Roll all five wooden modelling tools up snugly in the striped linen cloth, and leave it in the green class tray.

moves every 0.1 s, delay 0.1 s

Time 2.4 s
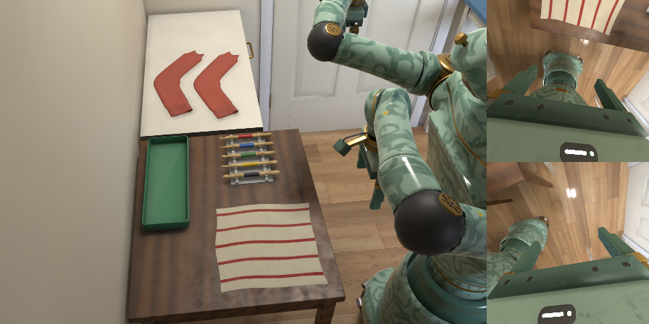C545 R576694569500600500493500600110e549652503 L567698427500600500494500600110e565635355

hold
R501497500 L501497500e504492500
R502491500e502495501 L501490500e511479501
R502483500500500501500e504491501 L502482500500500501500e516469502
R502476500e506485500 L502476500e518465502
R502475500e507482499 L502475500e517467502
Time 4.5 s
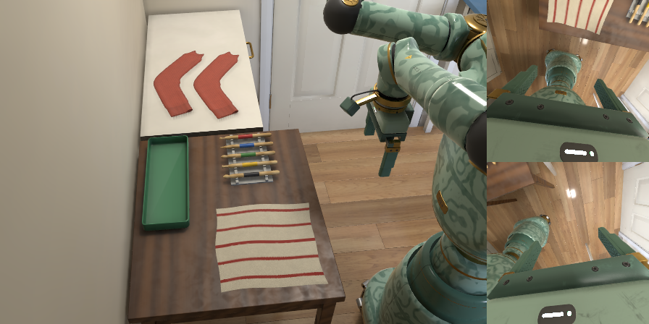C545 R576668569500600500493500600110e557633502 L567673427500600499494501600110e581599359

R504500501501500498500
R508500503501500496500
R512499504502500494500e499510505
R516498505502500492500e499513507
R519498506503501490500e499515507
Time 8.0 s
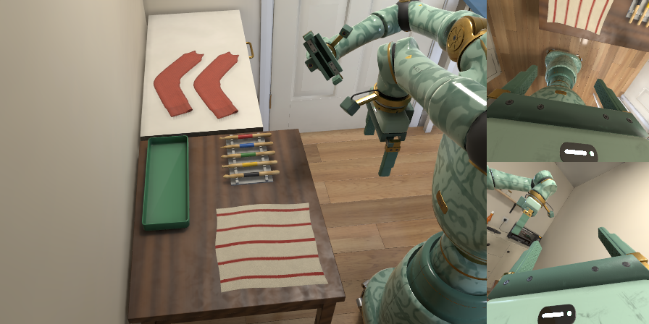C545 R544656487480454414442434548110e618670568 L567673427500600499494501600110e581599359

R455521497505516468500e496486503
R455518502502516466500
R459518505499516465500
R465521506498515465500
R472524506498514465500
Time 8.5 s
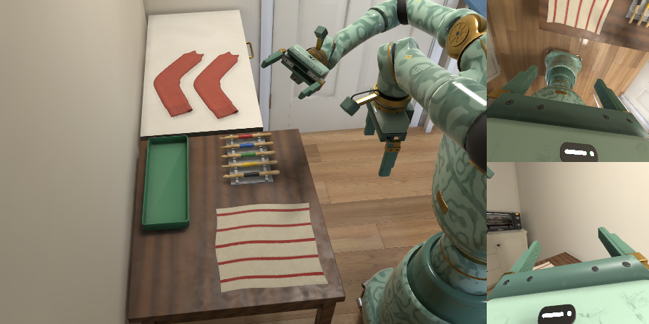C545 R521669486438485423428473564110e615665569 L567673427500600499494501600110e581599359

R479527506498513465500
R487529506498513465500e491493499
R495530506499513466500e493496499
R504532504500511467500e492496498
R509530505501510469500e493494499
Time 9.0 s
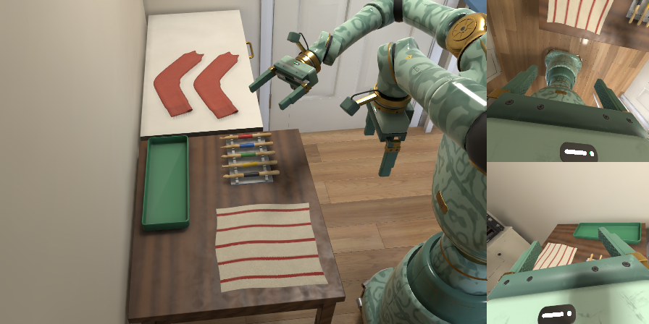C545 R513685489426529440442519580110e611662568 L567673427500600499494501600110e581599359

R515529506503510469500e493494499
R520527506504509470500e493494499
R523524507505509472500e493494499
R526520508506508475500e493494498
R528517509507507477500e495494499
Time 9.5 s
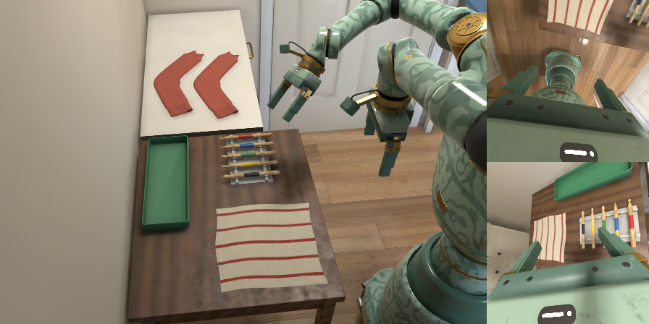C545 R521699492441566453471537588110e607659567 L567673427500600499494501600110e581599359

R529514510508506478500e493493498
R528510510508505479500
R527507511509504481500
R526505512509503484500
R525502512509503486500
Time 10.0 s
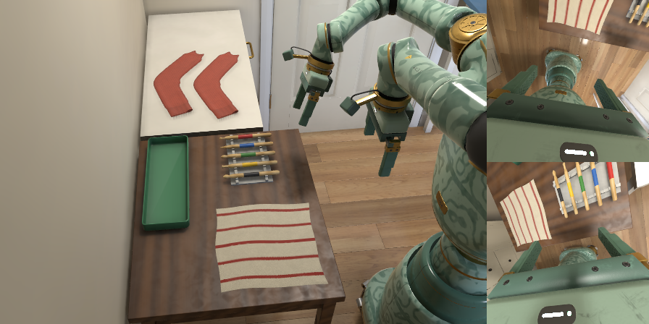C545 R538706498471591472496528596110e605656567 L567673427500600499494501600110e581599359

R523500512509503487500
R520499511509502489500e496494499
R517498511508501490500e496493499
R516497510507501492500e497495499
R514497510507500493500e497496499
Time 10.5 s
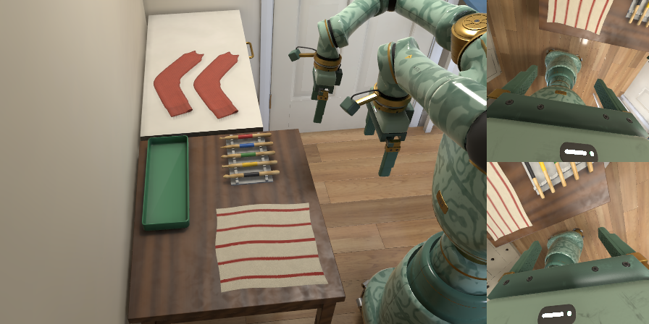C545 R549706505490599488505513599110e603653566 L567673427500600499494501600110e581599359

R511497509506500494500
R509497507505500495500
R507497506505500496500
R505497505504500497500
R504498503
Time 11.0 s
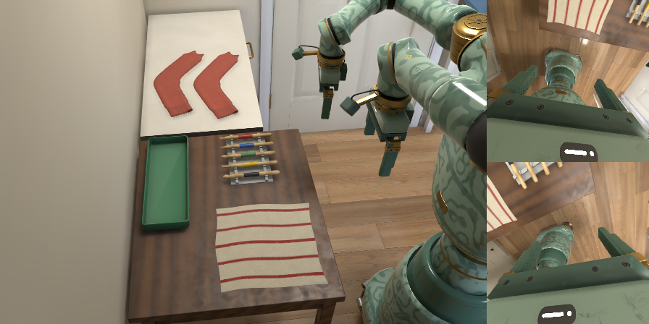C545 R554705509499600498506502600110e602652566 L567673427500600499494501600110e581599359

R503499502501500499500
hold
hold
L498505495500508500493
L495509491500516500485
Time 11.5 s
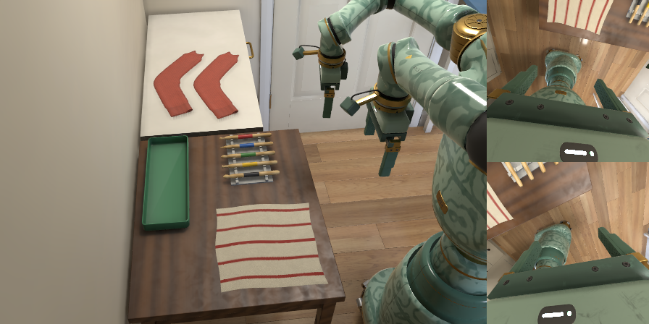C545 R555705510500600500506500600110e602651566 L567673427500600499496501600110e581599359

L493511490500519499500
L493511490500519500493
L494512490500519500500
L494512490500519500492
L493511490500518500500
